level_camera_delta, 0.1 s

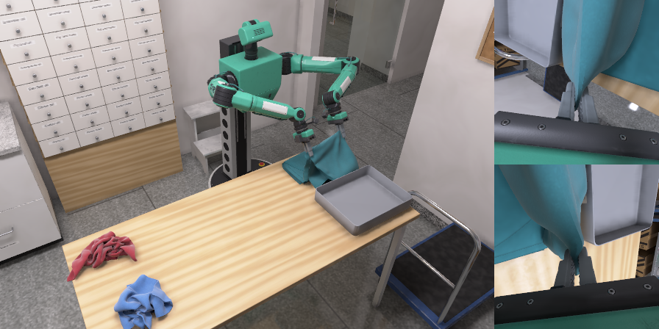R 301 1185 1589, 33 84 -42, 51 -54 -68, 7. L 495 1181 1746, 33 85 -41, -49 53 69, 6. Base. Camera 1369, -1 62 79, 100 1 0

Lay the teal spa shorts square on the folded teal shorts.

R496503505499500499497 L496503504499500499499
